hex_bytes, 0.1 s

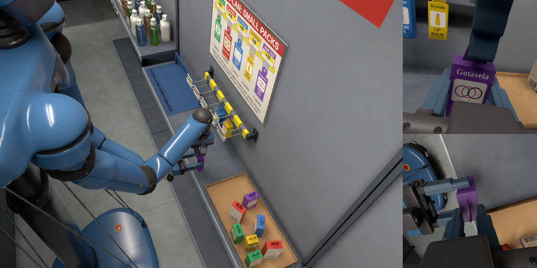R 40 1051 799, 0 100 2, 96 0 27, 22. L 33 1106 803, 96 0 28, 28 4 -96, 53. Base. Camera 1988, 3 76 65, 100 -4 0

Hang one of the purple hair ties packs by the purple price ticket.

77E80F7877FC80480DC4B8008008008008008007B7800800800
